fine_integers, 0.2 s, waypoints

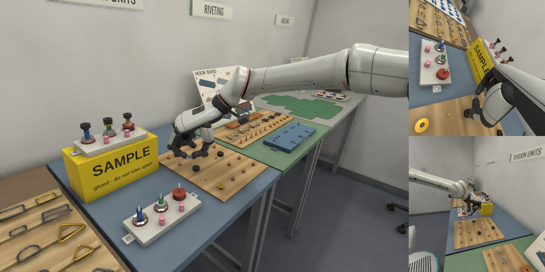R 673 -198 65, 13 -8 -99, 86 50 7, 3, tips 24 48 155, 26 81 157, 10 63 92, -14 60 82, -31 59 74. Camera 369 363 441, 37 -83 -42, -90 -43 5
67285,-19765,6458,14954,25837,-55,322,2406,4766,15531,2576,8121,15748,951,6315,9176,-1445,5978,8155,-3074,5856,7393

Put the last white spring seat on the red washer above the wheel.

66765,-17996,6545,16912,24974,116,0,2519,5338,15329,2659,7617,15519,949,6297,9209,-1413,5855,8266,-2993,5820,7467
